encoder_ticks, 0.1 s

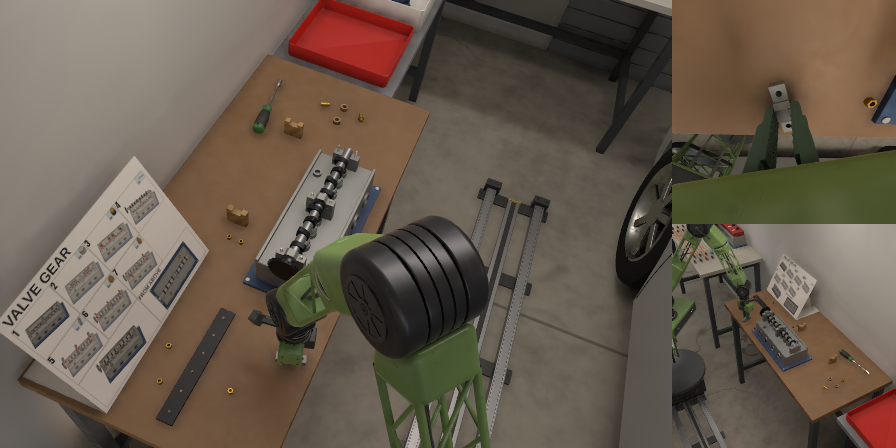R joints -7 28 130 0 22 -53, 639 70 13, 0 0 -100, 87 -49 0, 17. Torso joints 548. Base. Camera 194 300 1205, 50 -31 -81, -40 -91 11
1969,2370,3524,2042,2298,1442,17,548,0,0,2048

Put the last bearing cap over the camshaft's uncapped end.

1969,2363,3521,2043,2308,1441,8,548,0,0,2048
